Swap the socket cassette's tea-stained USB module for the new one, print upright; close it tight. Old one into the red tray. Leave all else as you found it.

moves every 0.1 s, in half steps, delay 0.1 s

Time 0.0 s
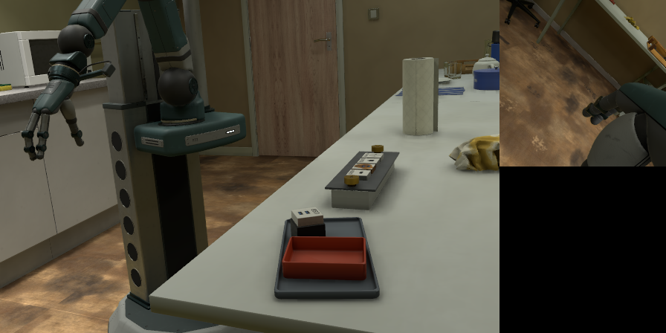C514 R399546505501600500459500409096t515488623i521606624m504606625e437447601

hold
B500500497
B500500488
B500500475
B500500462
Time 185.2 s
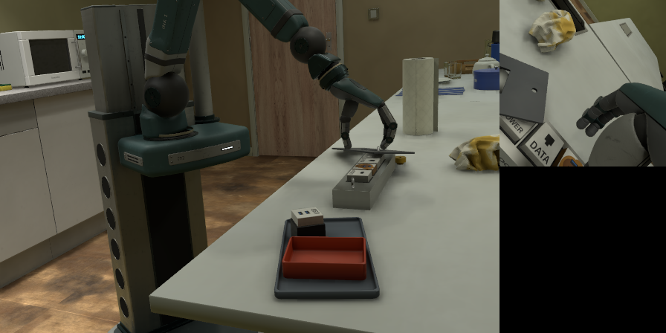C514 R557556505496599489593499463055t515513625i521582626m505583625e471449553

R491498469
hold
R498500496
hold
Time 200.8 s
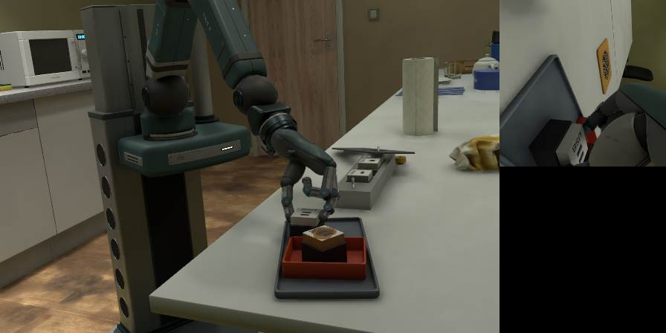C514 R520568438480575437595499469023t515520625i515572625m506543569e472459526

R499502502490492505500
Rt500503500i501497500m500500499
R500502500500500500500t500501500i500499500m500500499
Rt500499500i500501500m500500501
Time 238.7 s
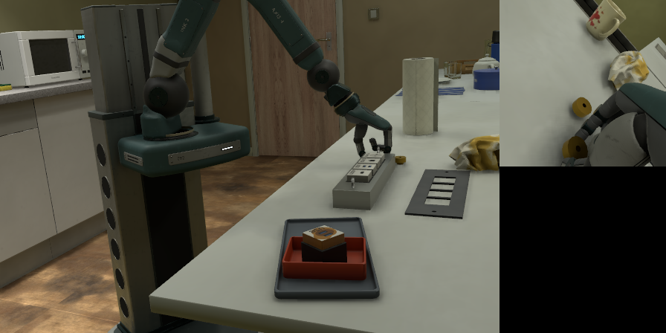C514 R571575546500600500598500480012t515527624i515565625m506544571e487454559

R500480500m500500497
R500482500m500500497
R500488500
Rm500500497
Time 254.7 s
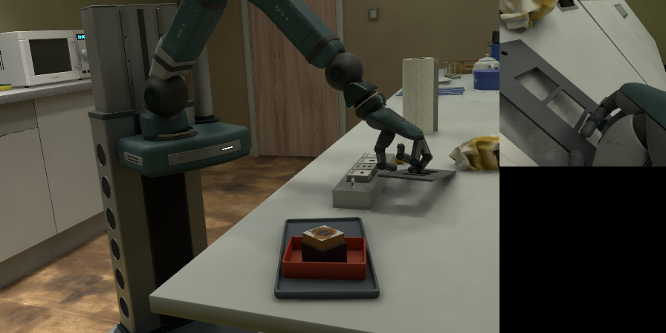C514 R573571494496600493591501458011t518528607i518564609m506545563e490460541

R501498503498498499500
R502498504496494500500
R502498504494492501500t499511495
R502498504496492502500
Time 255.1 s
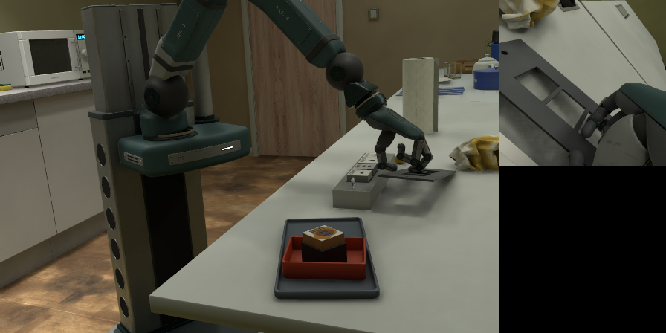C514 R573571495496599491592500461011t518528607i518564609m506545563e490460541

R501498506496492502500
R501498506494492501500
R502500504494492501500
R502500504494492501500
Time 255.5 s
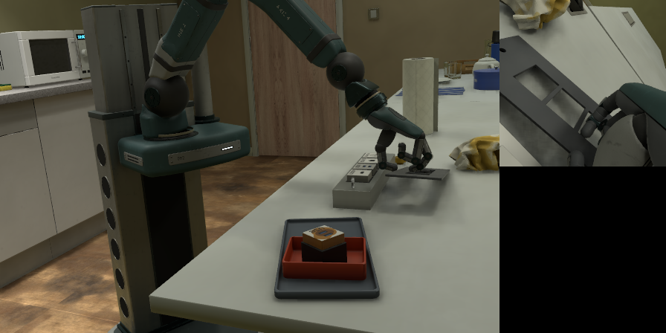C514 R574571495495599488594500465011t518528607i518564609m506545563e490460542

hold
hold
hold
R504498509503500499500
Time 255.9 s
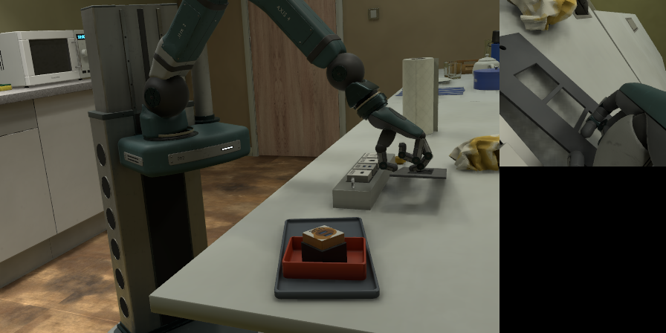C514 R574571496495599486595500468011t518528607i518564608m506545563e490460542

R507498519
R512498529504502498500
R516498534507502497500
R519498538507502497500
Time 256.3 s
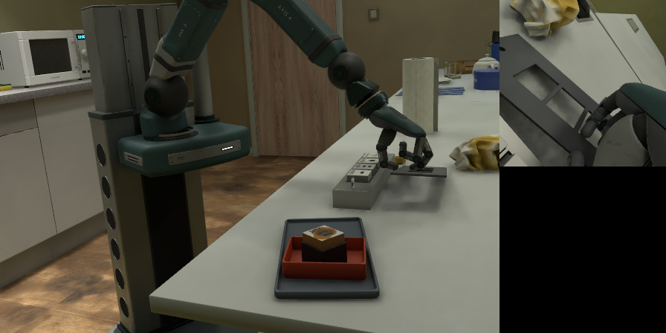C514 R576571500496599488595500467011t518528607i518564608m506545563e491460544

R518498540507502497500
R517500541507502497500
R518498540507502497500
R518500540507502497500
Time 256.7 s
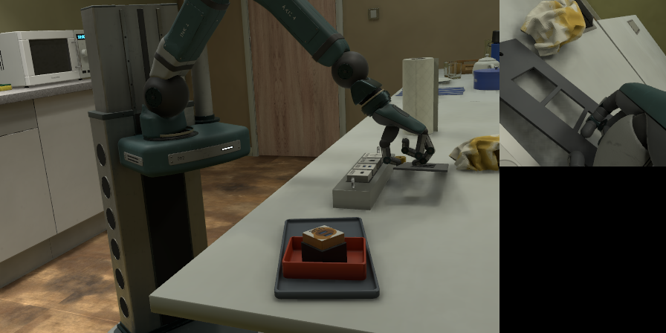C514 R579571508498600493594500466011t517528607i518564608m506545563e492460546

R519498541507502497500
R519498541507502497500
R519498541507500497500
R517498541507500497500
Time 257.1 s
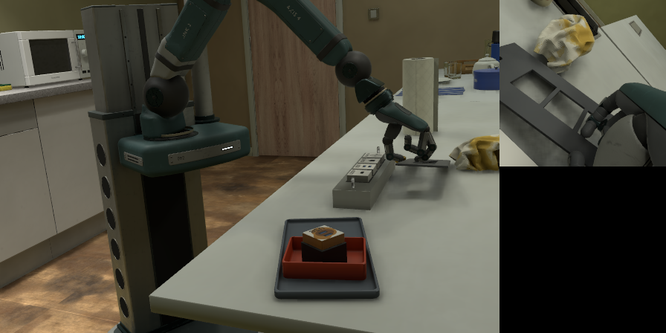C514 R583571516499600498594500465011t517528607i518564609m506545563e494460549

R514496542504498498500
R511494542503494499500
R510494544500490500500
R509494546498488499500
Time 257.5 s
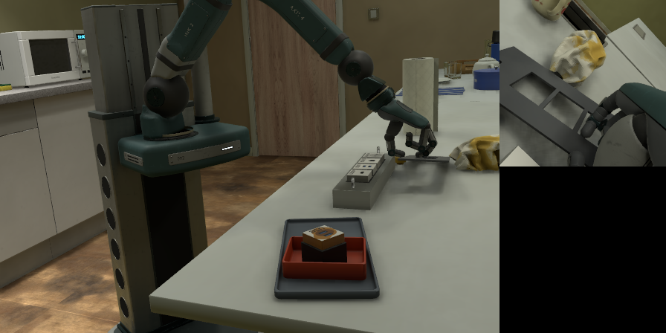C514 R586571524500600500595500468011t517528607i518564608m506545563e494460552

R506494546498488499500
R506494544500490500500
R507494545499488502500
R504494545497488501500
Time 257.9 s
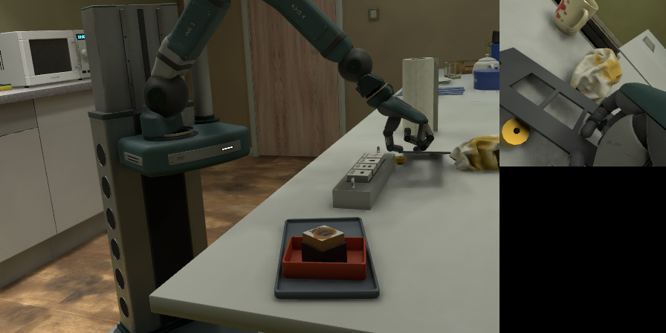C514 R587570534499600499597500476011t517528607i518564608m506545563e494459555

R502494546497486501500
R491494544496484500500
R485494543493482500500
R476494537491480499500
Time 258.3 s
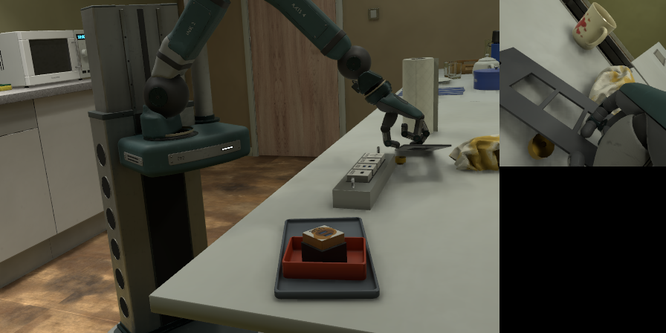C514 R587569542499600496599500486011t517528607i518564608m506545563e492458558

R470494533488478500500
R465494530488478500500
R464494527488478500500
R463496524490480501500
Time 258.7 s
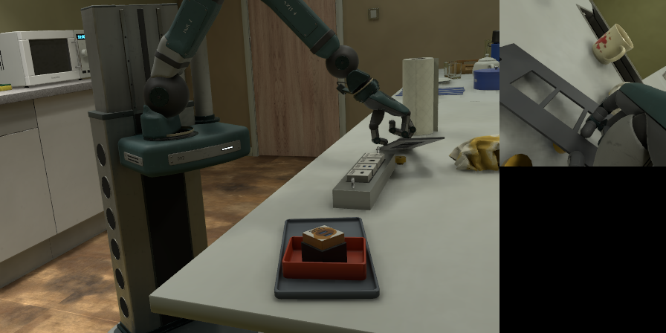C514 R580568548501599487600499500011t517528607i518564608m506545563e487454561

R465496518490482501500
R465496511491486499500
R464498505491488499500
R466498502491490499500
